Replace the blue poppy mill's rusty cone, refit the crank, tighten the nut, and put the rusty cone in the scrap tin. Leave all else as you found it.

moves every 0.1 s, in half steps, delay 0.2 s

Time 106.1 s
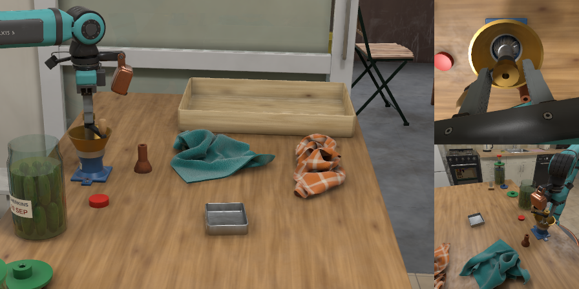C522 R419655674500600500481500598041

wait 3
R498500500
hold
hold
R498498500
hold
hold
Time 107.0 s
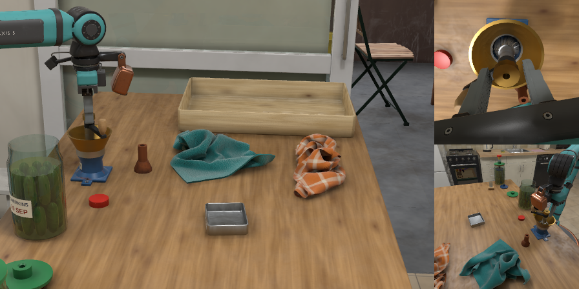C522 R419655674500600500481500598041

R498498500500500498460
hold
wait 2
R498498500500512500500
R498498500500550500500
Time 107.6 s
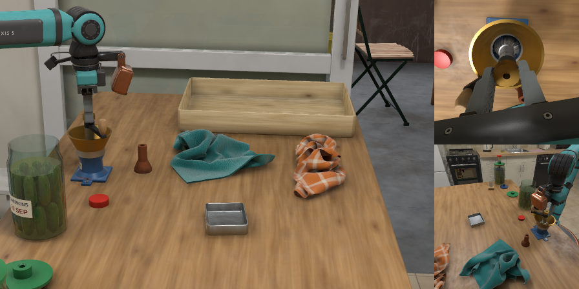C522 R419655674500600500481500598030

R498498500500590500500
R498498500500616500500
R498500500500622500500
R498500500500624500500
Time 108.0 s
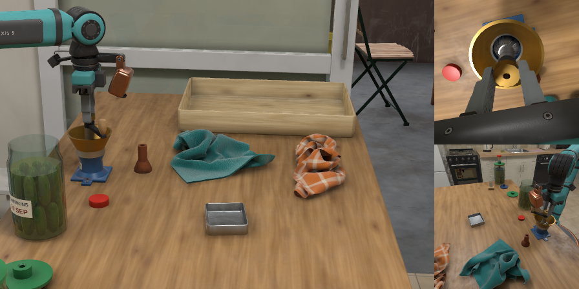C522 R419655674500600500524500597030

R498500501500624500500
R497500500500626500500
R497500500500624500500
R497500501500624500500
